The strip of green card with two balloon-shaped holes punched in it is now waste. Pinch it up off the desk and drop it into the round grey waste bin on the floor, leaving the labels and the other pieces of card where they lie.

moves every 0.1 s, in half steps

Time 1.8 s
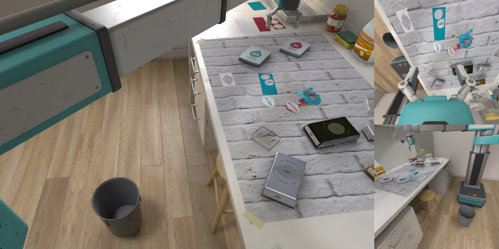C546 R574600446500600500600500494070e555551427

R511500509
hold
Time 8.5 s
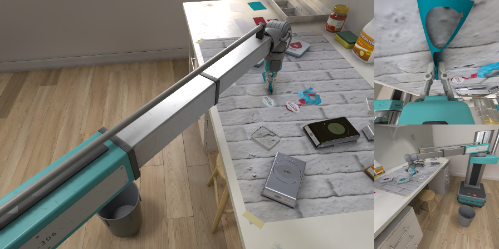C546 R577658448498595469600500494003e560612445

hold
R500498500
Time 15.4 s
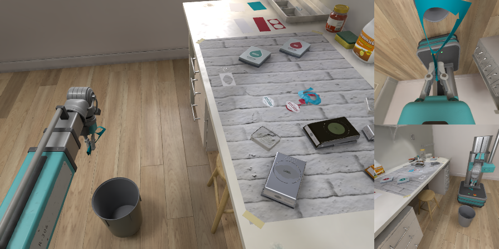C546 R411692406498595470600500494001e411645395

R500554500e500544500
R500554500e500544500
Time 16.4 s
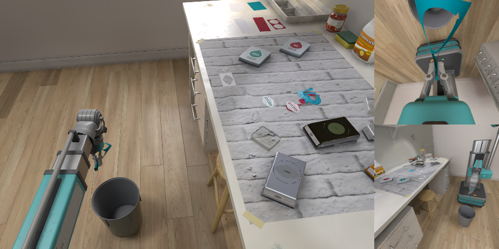C546 R411717406498595470600500494001e411670395

R500554500e500544500
R500554500e500544500
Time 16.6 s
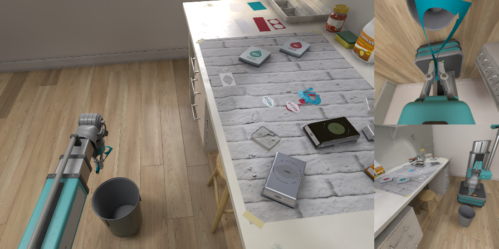C546 R411722406498595470600500494001e411675395

R500556500e501544499
R500554500e501544499
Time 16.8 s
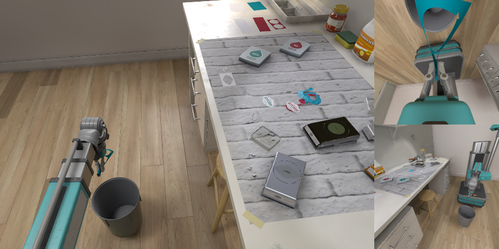C546 R411725406498595470600500494001e411680395

R500554500e500544500
R500554500e500544500
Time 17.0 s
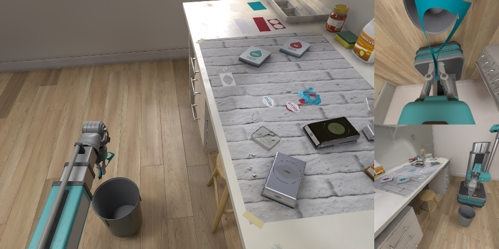C546 R411732406498595470600500494001e411685395

R500554500e501544499
R500552500e500544500
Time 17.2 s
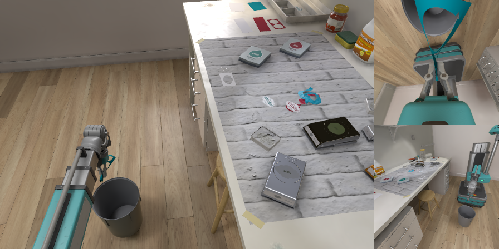C546 R411735406498595470600500494001e411690395

R500548500e501544501
R500540500e501542504
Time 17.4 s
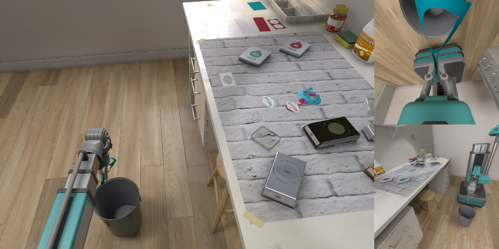C546 R411742406498595469600500494001e411695396

R500530500e501532501
R500520500e500522500
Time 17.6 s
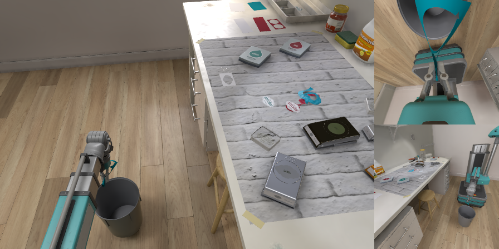C546 R411745406498595469600500494001e411699396

R500512500e500514500
R500506500e500506500
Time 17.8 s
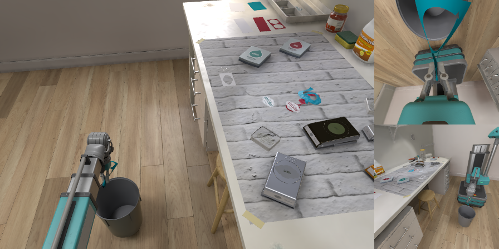C546 R411747406498595469600500494001e411700396

hold
hold
R500502500
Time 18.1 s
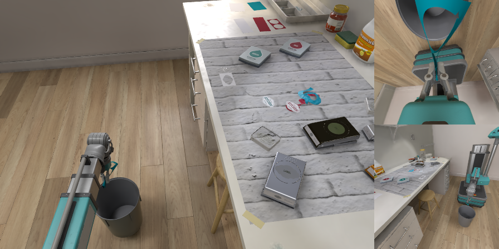C546 R411747406498595469600500494001e411701396

R500510500e500510500
R500522500e500524500
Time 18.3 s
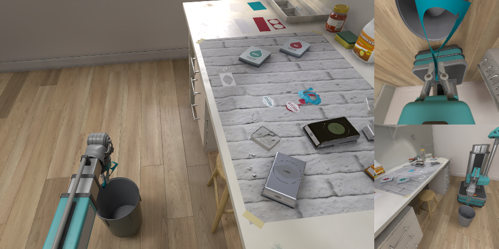C546 R411748406498595469600500494001e411702396

R500538500e501534499
R500550500e500544497
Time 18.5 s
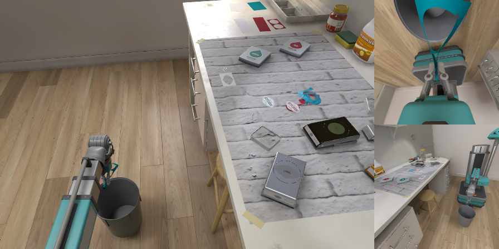C546 R411752406498595469600500494001e411705396

R500560500e500546494
R500558500e502544496
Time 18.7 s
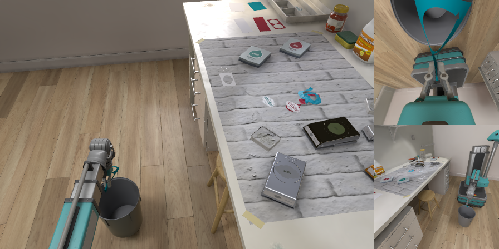C546 R411757406498595470600500494001e411710395

R500554500e501544499
R500554500e500544500
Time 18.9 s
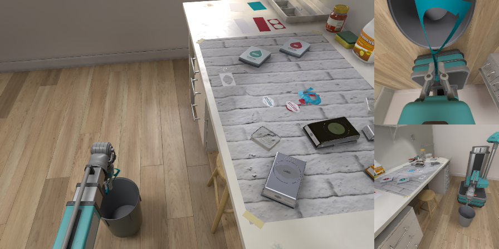C546 R411762406498595470600500494001e411715395

R500556500e501544499
R500556500e501544499
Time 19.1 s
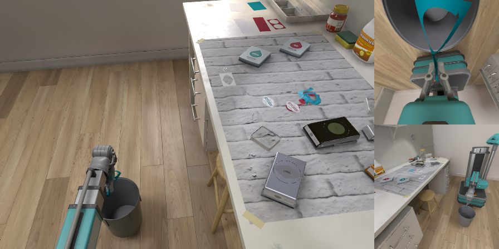C546 R411767406498595470600500494001e411720395

R500554500e500544500
R500550500e501544501
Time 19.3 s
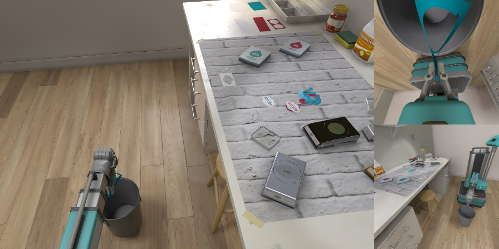C546 R411772406498595470600500494001e411725395

R500540500e501542504
R500524500e500526503
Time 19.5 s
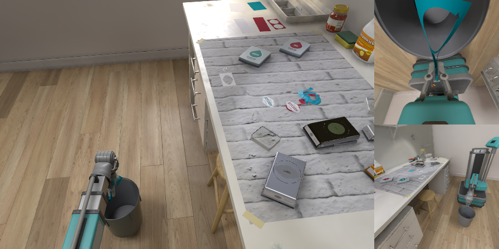C546 R411777406498595469600500494001e411730396

hold
hold
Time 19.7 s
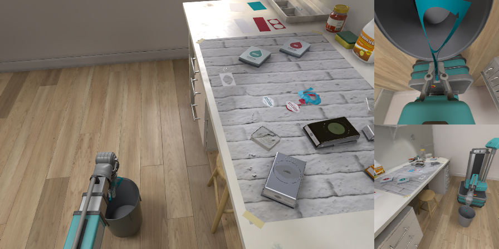C546 R411778406498595469600500494001e411731396

hold
hold
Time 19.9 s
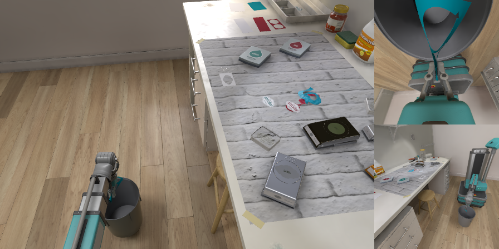C546 R411777406498595469600500494001e411731396

R500500500500500500540
R500500500500500500540
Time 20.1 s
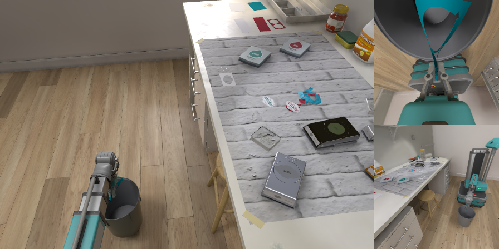C546 R411777406498595469600500494002e411731396

R500500500500500500540
R500500500500500500540
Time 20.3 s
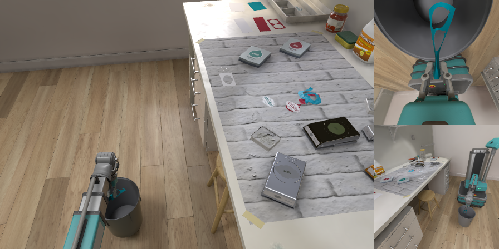C546 R411777406498595469600500494016e411731396

R500500500500500500540
R500500500500500500540
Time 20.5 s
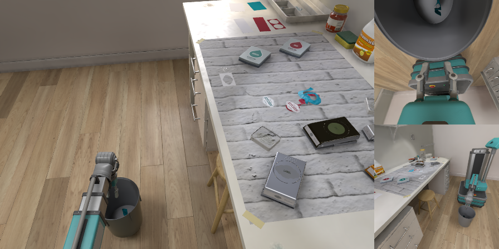C546 R411777406498595469600500494028e411731396

R500500500500500500537
hold
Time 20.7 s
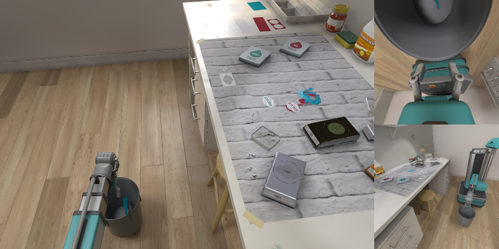C546 R411777406498595469600500494050e411731396

hold
hold
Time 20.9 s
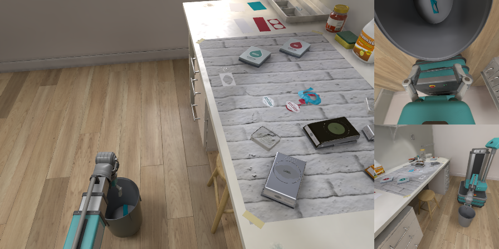C546 R411777406498595469600500494067e411731396

hold
hold
